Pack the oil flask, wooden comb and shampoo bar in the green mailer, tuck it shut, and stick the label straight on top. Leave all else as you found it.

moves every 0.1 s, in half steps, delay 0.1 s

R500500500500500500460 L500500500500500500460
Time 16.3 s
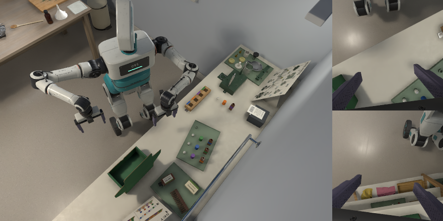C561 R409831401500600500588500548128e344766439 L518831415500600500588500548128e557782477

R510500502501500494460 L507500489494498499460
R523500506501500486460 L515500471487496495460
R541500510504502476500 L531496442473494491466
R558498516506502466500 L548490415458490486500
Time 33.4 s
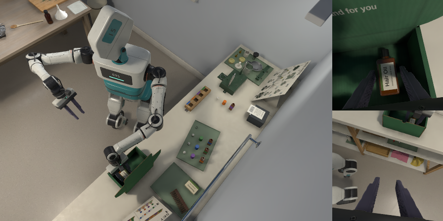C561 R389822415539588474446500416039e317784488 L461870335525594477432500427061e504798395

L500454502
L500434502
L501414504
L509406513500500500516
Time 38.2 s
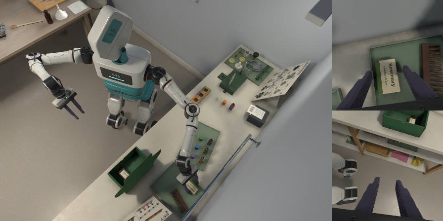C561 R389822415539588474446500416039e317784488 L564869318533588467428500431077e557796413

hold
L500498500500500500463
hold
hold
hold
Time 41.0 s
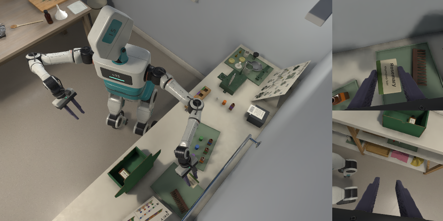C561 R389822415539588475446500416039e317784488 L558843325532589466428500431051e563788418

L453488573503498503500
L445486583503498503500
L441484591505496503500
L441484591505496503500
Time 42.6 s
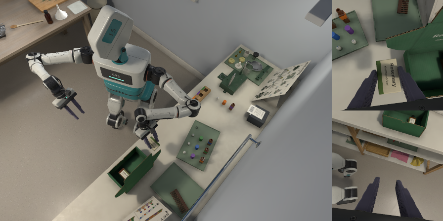C561 R389822415539588474446500416039e317784488 L498838373528593475432501426051e551782409

L434520416
L434522416
L436524416
L443530422496500499500
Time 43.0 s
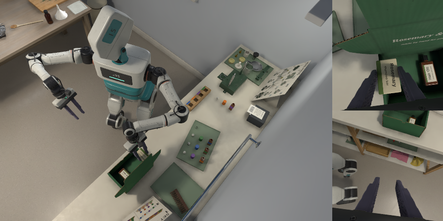C561 R389822415539588474446500416039e317784488 L483843354528593476432501426051e534783400

L462552445493500496500
L479572468491502494500
L494578484489502493500
L501574494491502494500
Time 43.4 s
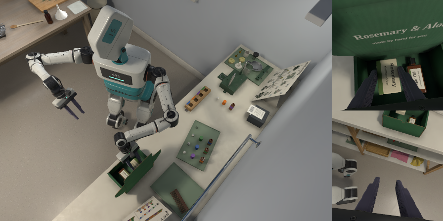C561 R389822415539588474446500416039e317784488 L478858346532590471432501426051e524789396

L502560499495500495500
L500544500497500497500
L500530500
L502522500500500500516
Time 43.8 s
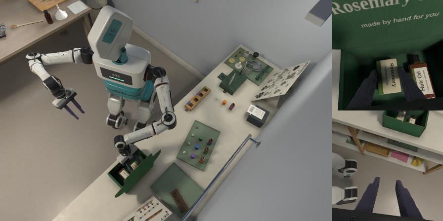C561 R389822415539588474446500416039e317784488 L478868346535588468432500427051e523795396

L502514500
hold
hold
hold
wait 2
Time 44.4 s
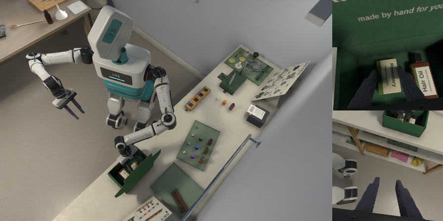C561 R389822415539588474446500416039e317784488 L478870346535588468432500426051e522795396

hold
hold
hold
L500490500
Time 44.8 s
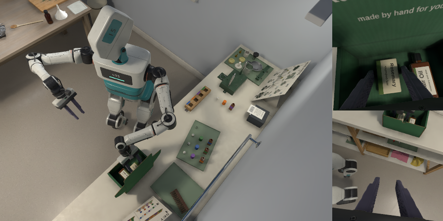C561 R389822415539588474446500416039e317784488 L478870346535588468432500426067e522795396

L498478500501500502500
L498458501503500505500e508472500
L497438503505500505500
L497418505507500506500
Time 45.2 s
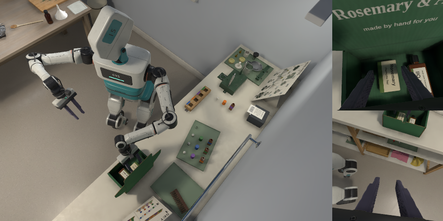C561 R389822415539588475446500416039e317785488 L478861346532590470432500426067e524790396

L501412513508500508507
L523428532507502506500
L547452553503502503500
L564474565
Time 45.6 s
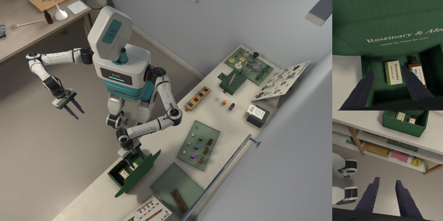C561 R389822415539588475446500416039e317784488 L482845353527592473431500427074e533784399

L571490571500502498500
L573496573
L573498573500502498500
L575498574500502498500
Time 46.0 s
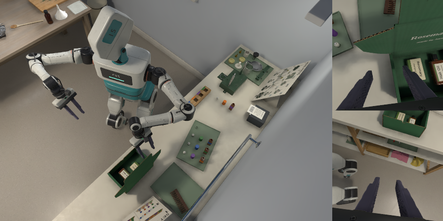C561 R389822415540588475446500416039e317784488 L498843369527592472430499429074e552784409

L577496570500502498500e575500564
L584490553499504498500
L591484533499506496500
L594478502497508495500
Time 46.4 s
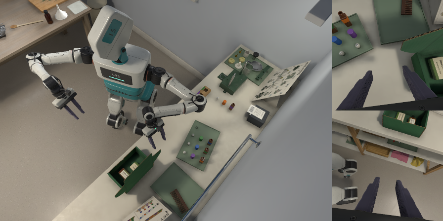C561 R389822415540588474446500416039e317784488 L517841381528591469427499432074e569786426

L591472473495512495500
L581472448495512495500
L570474431495512495500
L559482418496510493500
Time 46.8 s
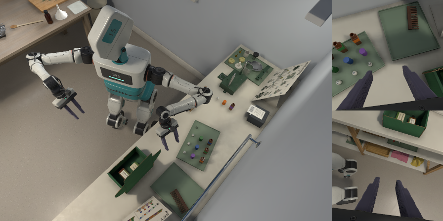C561 R389822415539588474446500416039e317784488 L535835370527589464421499439074e577788438

L545494408493510494500
L528508402495508497500
L513518398495506497500
L500526397495506497500e467492449
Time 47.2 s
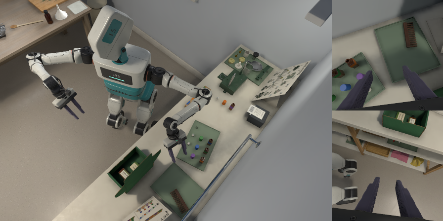C561 R389822415539588474446500416039e317784488 L542835352527588460418500443074e575788435

L494530400497506497500e460488443
L494530400497504497500e457496442
L492532399496504499500
L491532401496504499500
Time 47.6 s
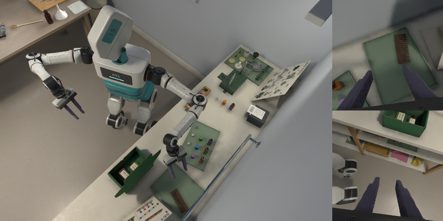C561 R389822415539588474446500416039e317784488 L541842327527586458416500446074e563787419

L491530403494506499500
L490528415
L492522430497504497500
L493516451
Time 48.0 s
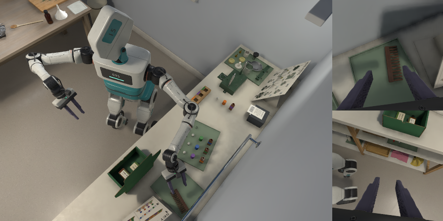C561 R389822415539588474446500416039e317784488 L540848309527586456414501449074e551789408

L493510471
L495504486
hold
hold
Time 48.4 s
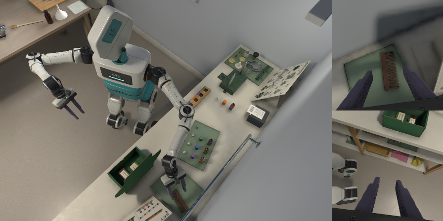C561 R389822415539588474446500416039e317784488 L540849305527585455414500449074e548789406

hold
L500510498
L501522496
L502538490
L505552487
